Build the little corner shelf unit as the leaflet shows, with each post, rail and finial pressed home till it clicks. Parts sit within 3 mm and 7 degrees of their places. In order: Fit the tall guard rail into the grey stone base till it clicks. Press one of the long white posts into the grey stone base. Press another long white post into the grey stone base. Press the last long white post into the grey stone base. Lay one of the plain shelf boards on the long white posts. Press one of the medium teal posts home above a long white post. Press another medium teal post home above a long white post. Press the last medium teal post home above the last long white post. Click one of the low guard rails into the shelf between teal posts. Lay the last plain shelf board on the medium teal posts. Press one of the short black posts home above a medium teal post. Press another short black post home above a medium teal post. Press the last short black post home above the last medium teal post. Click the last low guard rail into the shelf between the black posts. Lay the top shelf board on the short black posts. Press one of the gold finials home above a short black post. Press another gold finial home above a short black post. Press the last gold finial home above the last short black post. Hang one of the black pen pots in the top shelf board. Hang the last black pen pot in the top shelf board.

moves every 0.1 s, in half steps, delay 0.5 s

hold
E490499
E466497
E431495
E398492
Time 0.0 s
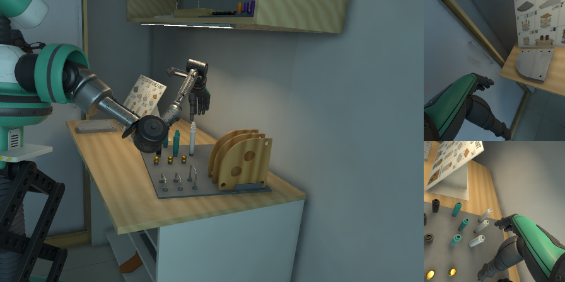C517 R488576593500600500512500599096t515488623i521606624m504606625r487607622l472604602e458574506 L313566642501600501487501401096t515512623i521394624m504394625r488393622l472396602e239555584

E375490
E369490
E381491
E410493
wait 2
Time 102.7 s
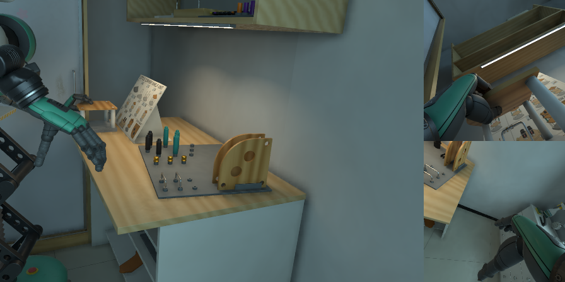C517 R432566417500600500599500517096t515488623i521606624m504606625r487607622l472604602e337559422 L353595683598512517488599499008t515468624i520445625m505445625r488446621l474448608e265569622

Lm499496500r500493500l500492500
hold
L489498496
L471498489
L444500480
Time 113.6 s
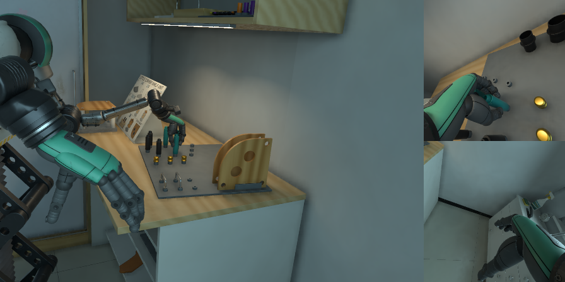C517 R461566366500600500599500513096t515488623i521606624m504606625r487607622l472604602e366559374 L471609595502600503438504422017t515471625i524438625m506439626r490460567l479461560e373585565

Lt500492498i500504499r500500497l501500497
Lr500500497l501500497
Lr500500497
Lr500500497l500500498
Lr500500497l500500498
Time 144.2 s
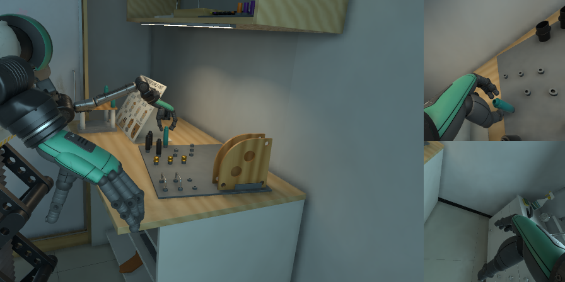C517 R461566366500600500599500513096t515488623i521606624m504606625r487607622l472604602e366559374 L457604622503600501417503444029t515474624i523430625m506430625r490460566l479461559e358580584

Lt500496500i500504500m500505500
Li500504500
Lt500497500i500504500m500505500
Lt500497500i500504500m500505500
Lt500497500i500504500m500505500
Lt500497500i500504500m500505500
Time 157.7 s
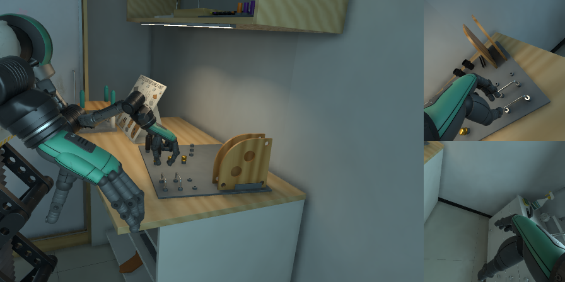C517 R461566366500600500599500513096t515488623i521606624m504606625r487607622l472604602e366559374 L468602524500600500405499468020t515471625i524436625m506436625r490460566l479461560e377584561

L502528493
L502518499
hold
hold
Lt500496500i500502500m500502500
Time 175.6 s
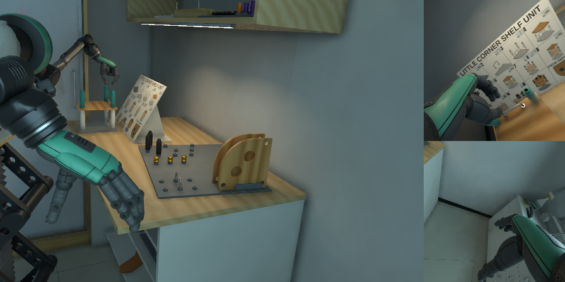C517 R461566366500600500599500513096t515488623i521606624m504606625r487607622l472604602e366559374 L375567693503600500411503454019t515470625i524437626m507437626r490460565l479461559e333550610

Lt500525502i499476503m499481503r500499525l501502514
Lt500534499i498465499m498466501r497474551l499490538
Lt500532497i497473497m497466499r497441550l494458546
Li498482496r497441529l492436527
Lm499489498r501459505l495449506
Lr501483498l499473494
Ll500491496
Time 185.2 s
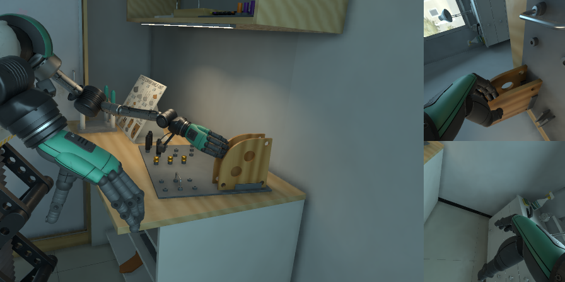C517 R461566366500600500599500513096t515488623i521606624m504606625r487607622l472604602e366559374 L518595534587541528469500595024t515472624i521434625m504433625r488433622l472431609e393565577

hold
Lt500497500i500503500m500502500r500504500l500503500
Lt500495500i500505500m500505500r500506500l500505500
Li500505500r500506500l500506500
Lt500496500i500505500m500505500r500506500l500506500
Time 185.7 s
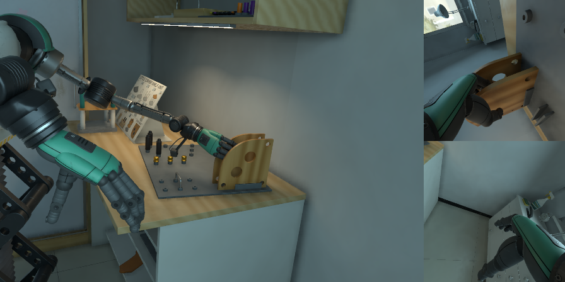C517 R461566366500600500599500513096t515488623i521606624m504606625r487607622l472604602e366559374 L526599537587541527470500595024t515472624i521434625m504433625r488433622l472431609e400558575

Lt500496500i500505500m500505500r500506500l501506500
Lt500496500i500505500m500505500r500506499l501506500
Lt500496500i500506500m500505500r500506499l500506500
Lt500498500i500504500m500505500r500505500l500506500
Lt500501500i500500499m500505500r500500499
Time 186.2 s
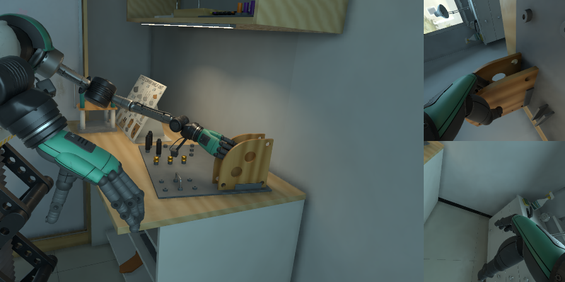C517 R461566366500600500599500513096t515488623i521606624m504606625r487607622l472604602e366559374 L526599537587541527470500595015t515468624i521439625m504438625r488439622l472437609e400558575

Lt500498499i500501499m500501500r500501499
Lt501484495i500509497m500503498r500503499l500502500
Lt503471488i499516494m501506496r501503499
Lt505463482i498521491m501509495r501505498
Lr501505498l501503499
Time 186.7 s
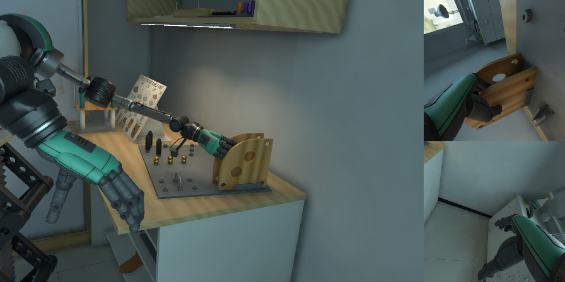C517 R461566366500600500599500513096t515488623i521606624m504606625r487607622l472604602e366559374 L526599536587541527470500595006t515466625i521444626m504445626r487446622l472446610e400558575

Lt504465482m500509495
hold
hold
L498486501504504502500
L498472504508508504500e504480517
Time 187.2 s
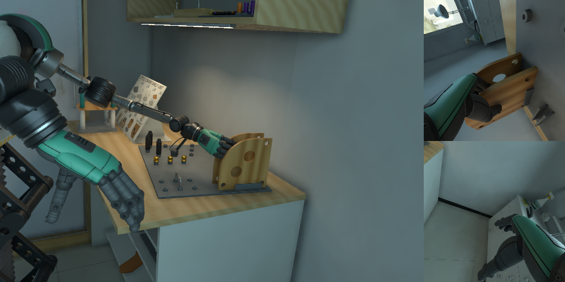C517 R461566366500600500599500513096t515488623i521606624m504606625r487607622l472604602e366559374 L526599537587541527470500595003t516464624i523446626m504446625r488447622l472448610e400558575

L498458504511510504500e506468526
L494452502513512502500e506464526
L489450499510512502500i496522489m501508496l501501500
L481452493507508502500
L471456485504504502500
L463454478501502502500
L465458480t501467483l499500500
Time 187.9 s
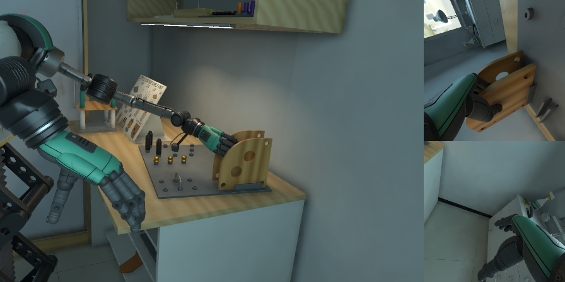C517 R461566366500600500599500513096t515488623i521606624m504606625r487607622l472604602e366559374 L525594537587542525475494597003t518463624i523445626m504446624r488448621l473450609e401553579

L473468486
L485482492
hold
hold
Lt500467483r500503498l500499500
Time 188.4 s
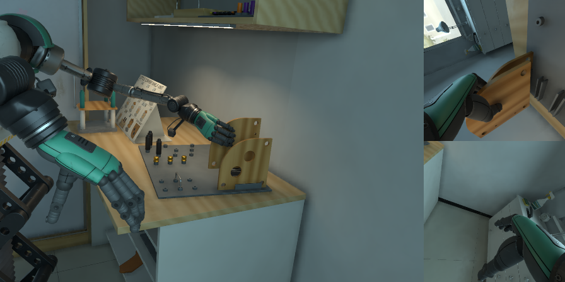C517 R461566366500600500599500513096t515488623i521606624m504606625r487607622l472604602e366559374 L519582534588542523480489597002t518462624i521444626m504446625r488449621l474451609e398551586

hold
L499498498502500499500 B499502500
B496508501
L498498501 B491516501
B485525502
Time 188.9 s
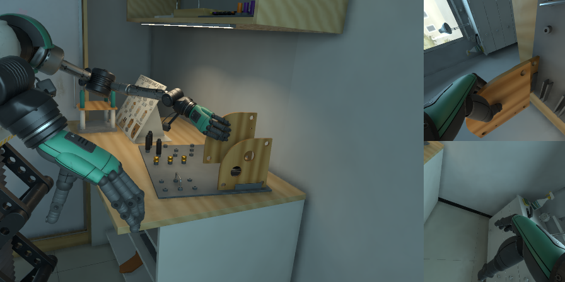C517 R461566366500600500599500513096t515488623i521606624m504606625r487607622l472604602e366559374 L516579533588542523480489597002t517462624i521444626m504446625r488449621l473450609e397551587

Lt499467484i498524489r501503499l500501500 B481533502
B477540503
B475544503
B473547504
B473549504
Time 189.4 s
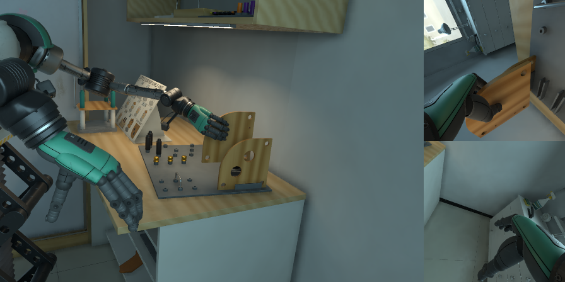C517 R458567370500600500599500513096t515488623i521606624m504606625r487607622l472604602e362559379 L513579538588542523480488597002t517462624i521444626m504446625r487449620l473449609e393551592

B473548504
B474545504
B476541503
Lt498466483m500507497l502500499 B480536503
B484528502
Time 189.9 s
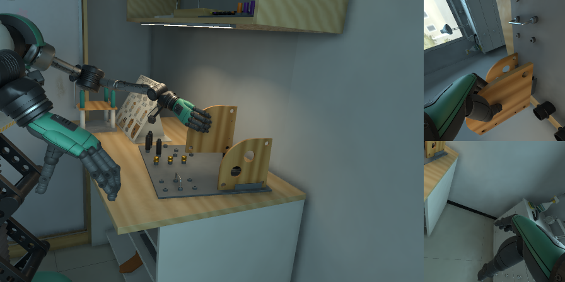C517 R444566393500600500599500514096t515488623i521606624m504606625r487607622l472604602e348559400 L497579561588542524479488597003t517463624i522445626m504446625r488448621l473450609e376551613

B489519502
B494510501
hold
hold
hold
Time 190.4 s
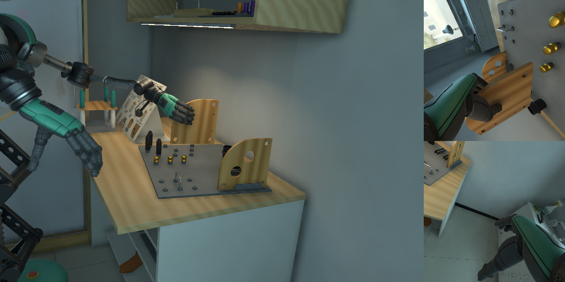C517 R431566413500600499599500515096t515488623i521606624m504606625r487607622l472604602e336559418 L482579581588541525478489597003t516463624i522445626m504446625r488448621l474449609e361551631

hold
Lr501505498l499500500
hold
hold
hold
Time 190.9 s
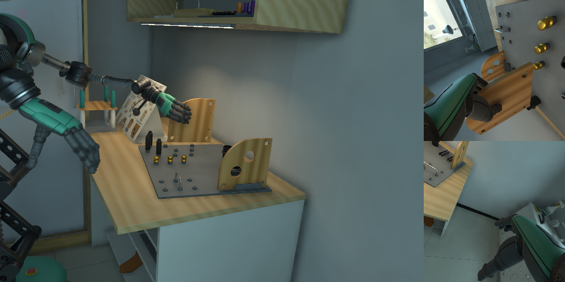C517 R430567414500600500599500516096t515488623i521606624m504606625r487607622l472604602e334559420 L481579583587542525477488597003t516463624i522445626m504446625r488448621l474449609e359551634

L477494506496498498500
L451486516492498496500
L423480526485496494500
L407474531481494492500t498467483l501501500
L395474535478494492500
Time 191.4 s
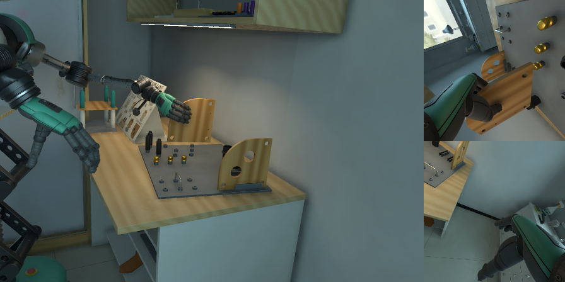C517 R430566415500600500599500516096t515488623i521606624m504606625r487607622l472604602e334559420 L481579583587542525477488597003t516463624i522445626m504446625r488448621l473449609e359551634

L393472536477494493500
L393472536475494494500
L393472539475494494500
L394472541474494493500
L397474541474494493500
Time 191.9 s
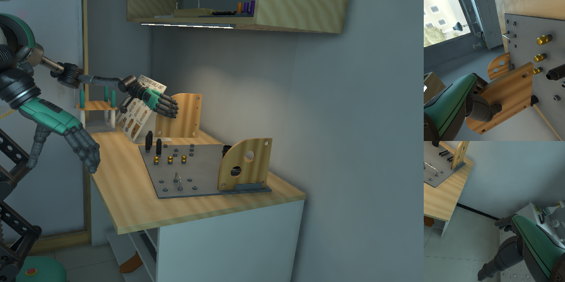C517 R430566415500600500599500516096t515488623i521606624m504606625r487607622l472604602e334559420 L462574590588540524473503596003t516463624i522445626m504446625r488448621l473449609e342555646

L412478537476496496500
L427480530480498498500e413464513
L437482527482498497500e421472504
L437484530481498495500
L435486534479496496500
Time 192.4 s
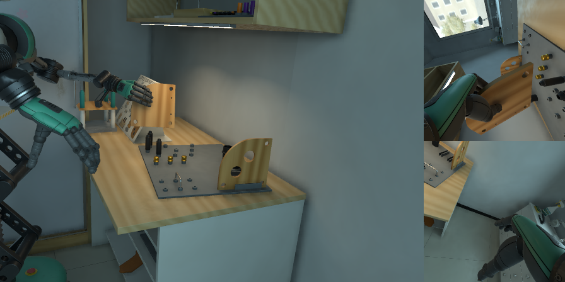C517 R430566415500600500599500516096t515488623i521606624m504606625r487607622l472604602e334559420 L436568600589540519469526591003t516463624i522445626m504446625r488448621l473449609e313551656

L433484541476494496500
L423482551473494496500e394484464
L415482563469494494500i497524488l501501499e383478453
L409484572467494493500e386478440
L412484578465492492500e396492427
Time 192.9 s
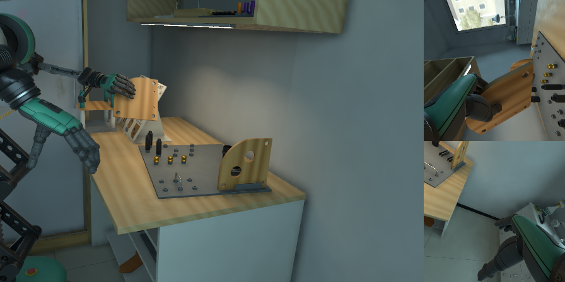C517 R430566415500600500599500516096t515488623i521606624m504606625r487607622l472604602e334559420 L418564609590541514468542585003t516463624i522445626m504446625r488448621l473449609e291545657

L414486584466492489500e408508417
L416488587466492489500i499524488l499500500e427524412
L420492592464492487500e444536414
L423494592464492487500e464546419
L425496596465492485500e484560426
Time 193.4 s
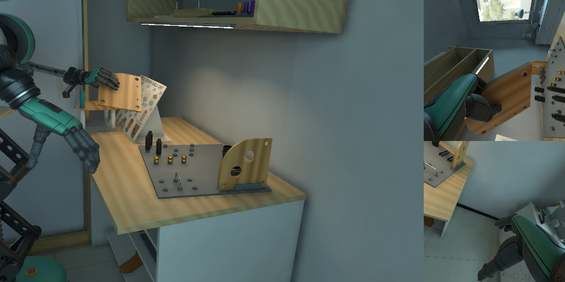C517 R429566415500600500599500516096t515488623i521606624m504606625r487607622l472604602e334559420 L397560624592539508467564570003t516463624i520445626m504446625r488448621l474449608e264540644

L429496597466492483500e499568432
L432498601468492482500e513566449
L435502601469494481500
L436502602471494477500
L439504603473492476500
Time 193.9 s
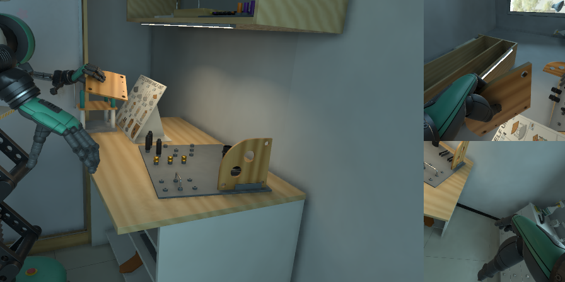C517 R429566415500600500599500516096t515488623i521606624m504606625r487607622l472604602e334559420 L377558646595531503471584545003t515463624i521445626m504446625r488448621l473449609e251549624

L442508600473492476500
L449516590477492477500
L466528560485494484500
L485536530
L495528509
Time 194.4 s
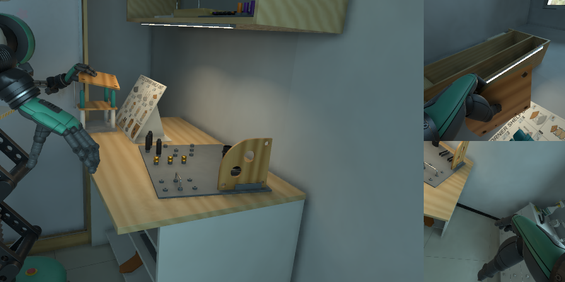C517 R430566415500600500599500516096t515488623i521606624m504606625r487607622l472604602e334559420 L361557670599514502486597521003t515463624i521445626m504446625r488448621l473449609e255560618

hold
hold
hold
hold
hold
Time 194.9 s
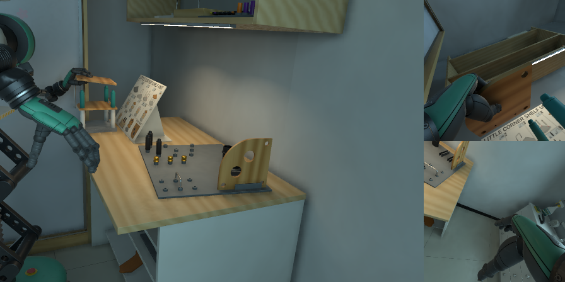C517 R430566415500600500599500516096t515488623i521606624m504606625r487607622l472604602e334559420 L354564682600504505496599509003t515463624i521445626m504446625r488448621l473449609e261565621

hold
L498498501
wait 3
L502506503498496504500
L504514505496492508500
L502518503495492509500
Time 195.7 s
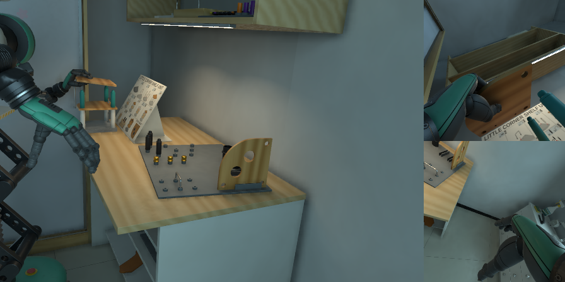C517 R430566415500600500599500516096t515488623i521606624m504606625r487607622l472604602e334559420 L353564683600504505496599509003t515463624i521445626m504446625r488448621l473449609e261565621

L501518502495494507500
L501516502r500506497
L500514500
L500514500
L499516498
L499516498
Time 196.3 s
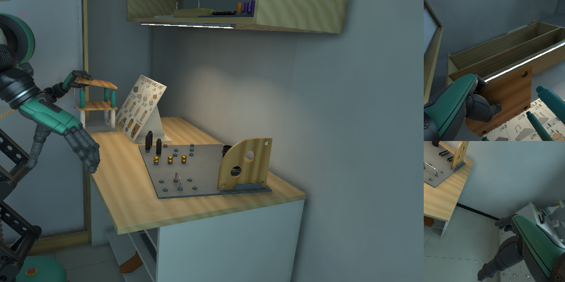C517 R430566415500600500599500516096t515488623i521606624m504606625r487607622l472604602e334559420 L354567684599509509490599506003t515463624i521445626m504446625r488448621l473449609e260565619

L499518498
L497518500
L497518500498500501500
hold
L500504500
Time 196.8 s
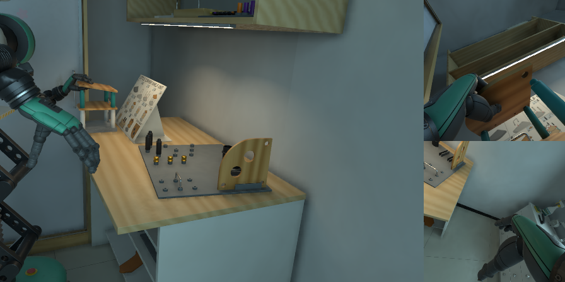C517 R430566415500600500599500516096t515488623i521606624m504606625r487607622l472604602e334559420 L354571684599510510490599505003t515463624i521445626m504446625r487449621l473449609e261566619

Li499521489r502506497
hold
hold
Lt499482494i500511496m501503499r500503499
L500500500t500501500i500500501m500501500r499500500
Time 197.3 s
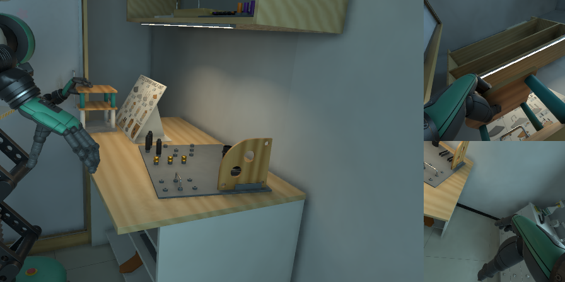C517 R429566414500600500599500516096t515488623i521606624m504606625r487607622l472604602e334559420 L353575683599510510490599505003t514464624i520446625m504446625r487448621l473449608e262567619

Li500499500m500499500r499499500l500499500
Lt500501500i499499500m500498500r500498500l500498500
Lt500501499i500498499m500498499r500498500l500497500
Lt500502499i500498499m500497499r500497500l500496500
Lt500507500i500491499m500492500r500491500l499488501
Lt500507500i500489500m500489501r501491500l499486501
Lt501505500i500492500r501490500
Ll500493500
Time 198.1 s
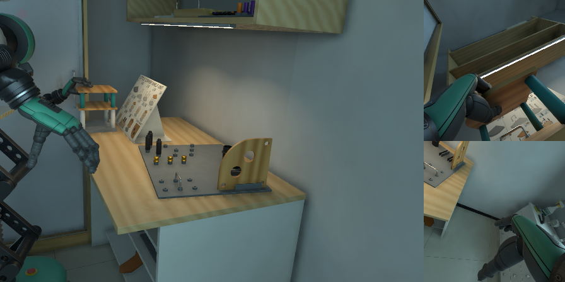C517 R429566415500600500599500516096t515488623i521606624m504606625r487607622l472604602e334559420 L353575683599510510489599505008t514467625i520444626m504444625r487446621l473448608e261567619

Lr500496500
L489498496
L468498489
L443500479
L421500468
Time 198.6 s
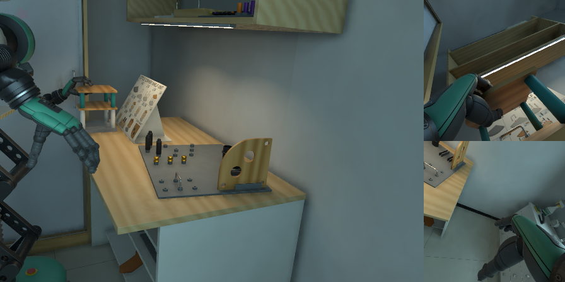C517 R430566415500600500599500516096t515488623i521606624m504606625r487607622l472604602e334559420 L353575683599510510489599505026t515474624i520433625m504433625r488435621l472433609e261567619

L408500461
L402500458
L404500457e472486436
L408500456e479490435
L423500462e484490448
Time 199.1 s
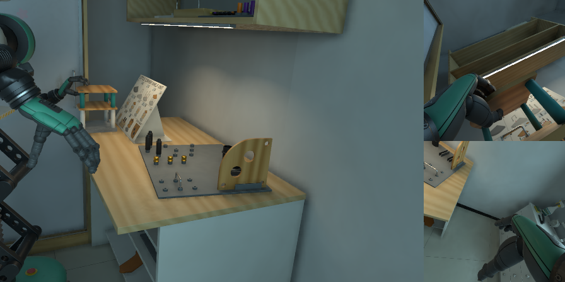C517 R430566415500600500599500516096t515488623i521606624m504606625r487607622l472604602e334559420 L345575680599511510489599505026t515474624i520433625m504433625r488432621l472430609e256564613

L443500471
L468502482
L487500493
L497500500
hold
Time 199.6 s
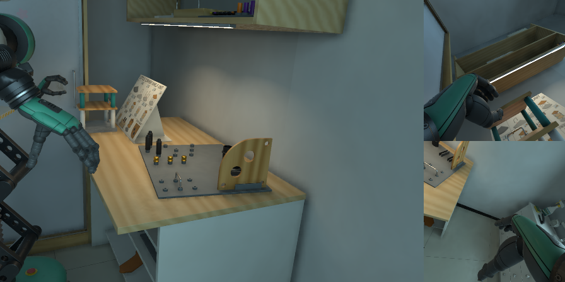C517 R429566415500600500599500516096t515488623i521606624m504606625r487607622l472604602e334559420 L322574670599511510489599505026t515474624i520433625m504432625r488432621l472430609e248559598

L500500500
hold
B503494499
B509483498
B516470496
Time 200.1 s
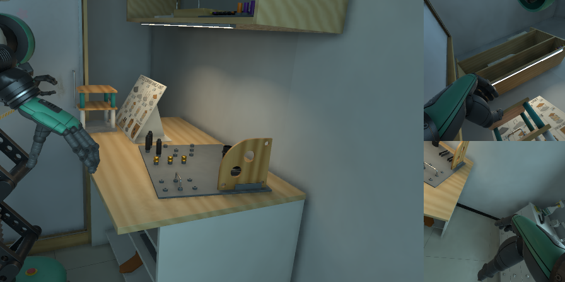C517 R430566415500600500599500516096t515488623i521606624m504606625r487607622l472604602e334559420 L316574666599511510489599505026t515474624i520433625m504432625r488432621l472430609e248558596

B522459495
B526450493
B529444493
B530441492
B531442492
B529446493
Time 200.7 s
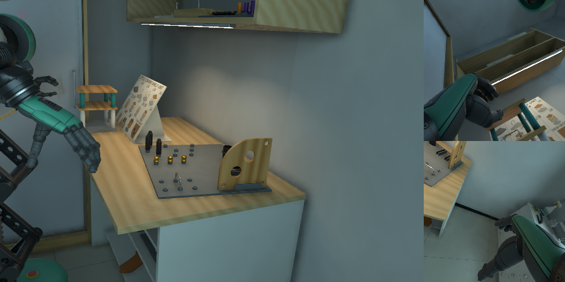C517 R433565407500600499599500515096t515488623i521606624m504606625r487607622l472604602e340559410 L321575660599510509489599504026t515474624i520433625m504432625r488432621l472430609e255558587

B526452494
B520461495
B514472496
B507486498
hold
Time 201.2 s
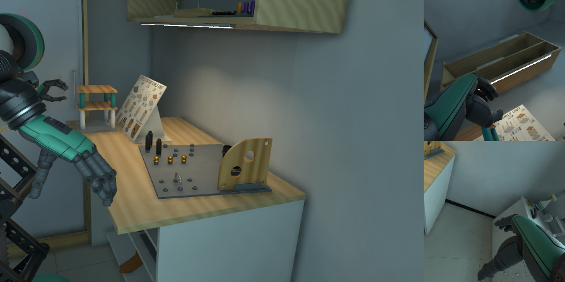C517 R449566377500600500599500512096t515488623i521606624m504606625r487607622l472604602e356559384 L344574633599510506489599505026t515474624i520433625m504432625r488432621l472430609e275558563

hold
L498502507500500500500
L502498499
hold
hold
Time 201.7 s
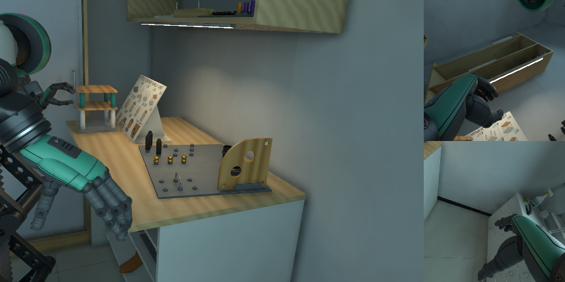C517 R457567361500600500599500511096t515488623i521606624m504606625r487607622l472604602e362559372 L355574618599511505489599506026t515474624i520433625m504432625r488432621l472430609e283558552

hold
hold
hold
hold
Li501499501
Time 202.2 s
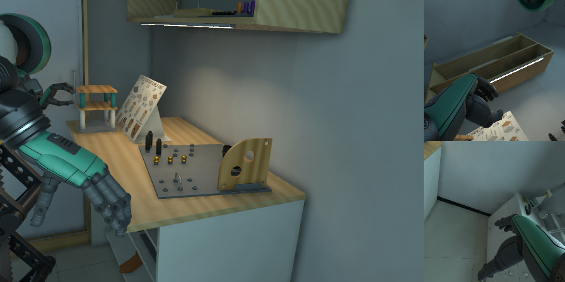C517 R457566362500600500599500511096t515488623i521606624m504606625r487607622l472604602e362559372 L355574619599511505489599506026t515474624i520433625m504432625r488432621l472430609e283558552

Lt500505502i501492502m500497501r500502499
Lt500518502i501482502m501485502r501515490l502508497
Lt500530500i502470500m501472501r502525473l506524485
Lt500530498i502471498m502471500r502524455l507530467
Lt500522497i502483497m502476498r502511460l503521456
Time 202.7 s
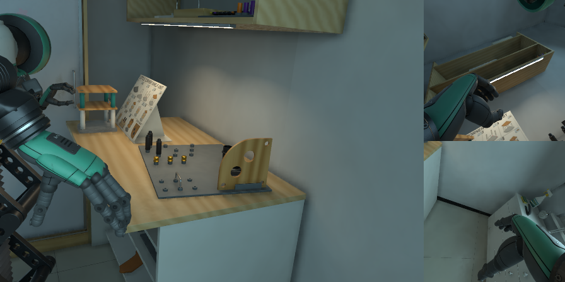C517 R457566362500600500599500511096t515488623i521606624m504606625r487607622l472604602e362559372 L355574619599511505489599506026t515474624i520433625m504432625r488432621l472430609e283558552

Li501492498r501503477l501507470
Lr500500494l500499485
Lr500500495
L507500499t500492501i500502500m500503500l500499497
L528504499498500504500t500486502i500509501m500509500l500500498
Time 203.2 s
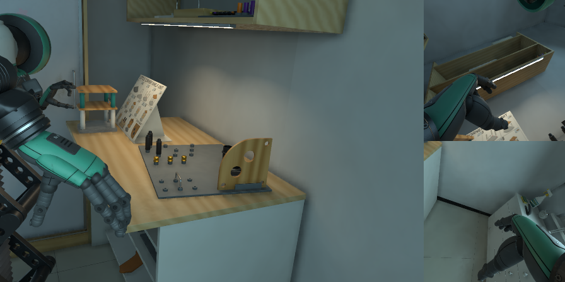C517 R457566362500600500599500511096t515488623i521606624m504606625r487607622l472604602e362559372 L355574619599511505489599506090t515506625i523399626m505403627r490460583l479459585e283558552

L557508498498498507500t500485501i500510500m500511500
L584512496498496513500t500488500m500511500
L603514492496496517500t500490500i500502498m500511500
L614514490494494524500t500488500i500505499m500512500
L617516488493494528500t500487500i500510500m500512500
